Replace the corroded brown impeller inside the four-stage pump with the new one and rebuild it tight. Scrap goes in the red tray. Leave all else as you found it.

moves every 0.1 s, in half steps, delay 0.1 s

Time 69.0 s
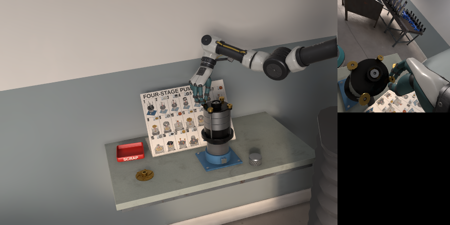C525 R530645594500600500434500425014t515531624i524561625m506560625r490543556l478542551e598600557

hold
R503494496500502500500
R503488496500508500500
R503484496500510500500
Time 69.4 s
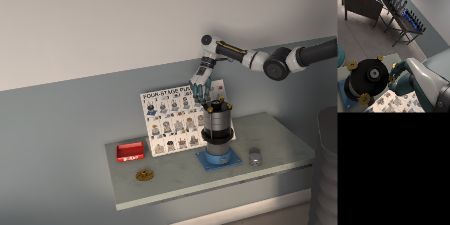C525 R530645593500600500432500427014t515531624i524561625m506560625r490543556l478542551e599601557

R503488496500508500500
R503492496
hold
hold
R503486496500512500500
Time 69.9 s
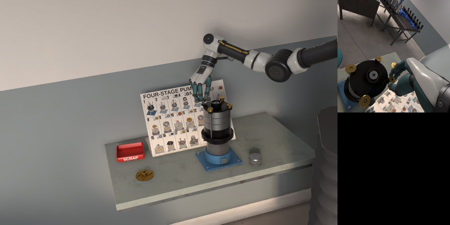C525 R530644594500600500430500429014t515531624i524561625m506560625r490543556l478542551e600602557

R505472497500522500500
R521452496500512500500
R542442496500492500500
R578458499500472500500
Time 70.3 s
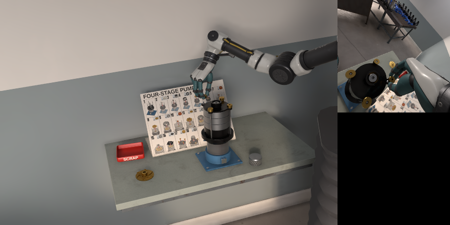C525 R533636593500600500426500433014t515531624i524561625m506560625r490543556l478542551e606605560

R610488499500460500500t501513496i498493497
R631506499500454500500t501515496i498492497m500493497
R633514499500458500500t501516495i498491497m500492497
R627530498
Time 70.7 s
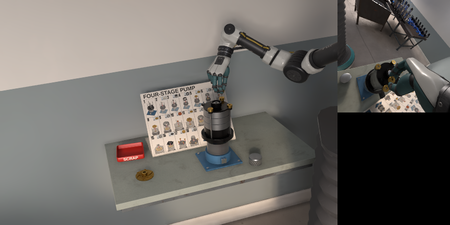C525 R556636594500600501446500416013t515532624i523561625m506560625r490543556l478542551e626608568

R613552497498498500500
R588572497498528500500t501516495
R565584498498550500500
R545592499498566500500
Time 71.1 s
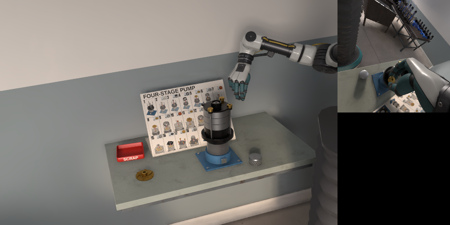C525 R574649594500600500436500423013t515532624i523560625m506559625r490543556l478542551e655603574

R535600499500576500500
R529606497500582500500
R527608499502586500500
R525606499502586502500
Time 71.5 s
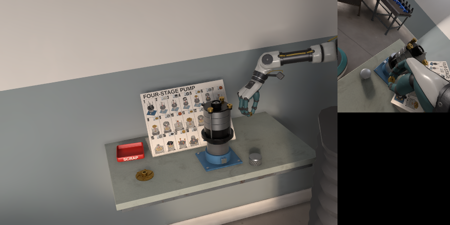C525 R580670594501600500406501466013t515532624i523560625m506559625r490543556l478542551e672598573

R525600499502582502500
R523598498502578502500
R522596500502578500500
R522598500502578500500
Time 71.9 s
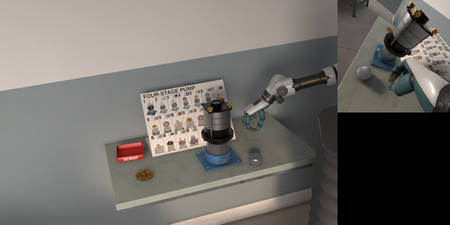C525 R585690594500600499402500519013t515532624i523560625m506559625r490543556l478542551e678616558

R518594499502564500500
R513586498502548500500
R505570497502528498500
R498552498
